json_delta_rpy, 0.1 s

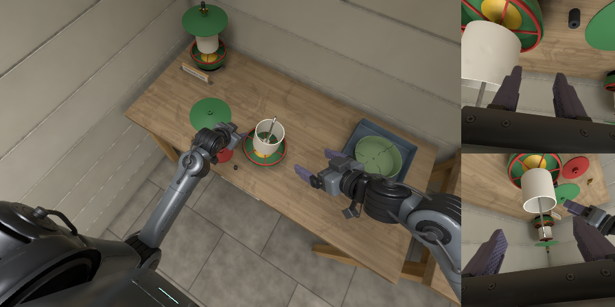R 497 -65 342, 35 61 -71, -87 50 0, 94. L 529 203 193, 69 -9 -72, 13 99 1, 46. Base. Camera 207 30 905, 31 20 -93, 54 -84 0

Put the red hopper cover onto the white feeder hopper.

{"left": {"position": {"x": -10.0, "y": 7.5, "z": -18.0}, "rotation": {"roll": -0.4, "pitch": -0.7, "yaw": 1.3}}}
